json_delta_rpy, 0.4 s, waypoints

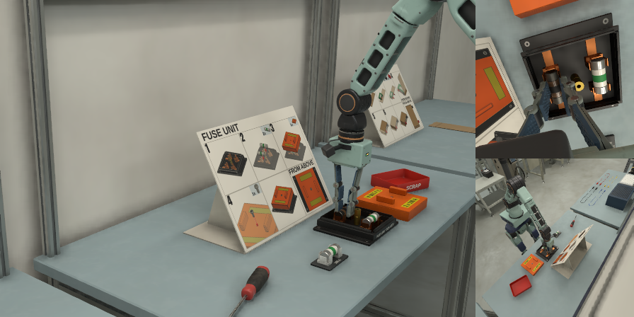R 492 -71 46, 1 0 -100, -100 0 -1, 20. Base. Camera -148 1289 610, 56 -78 -29, -81 -59 2

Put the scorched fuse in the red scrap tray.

{"arm": {"position": {"x": -0.7, "y": 1.6, "z": 25.3}, "rotation": {"roll": 0.1, "pitch": 0.1, "yaw": -0.1}, "grip": 0.00}, "base": {"forward": 0.1, "left": 0.1, "turn_left": 0.0}}
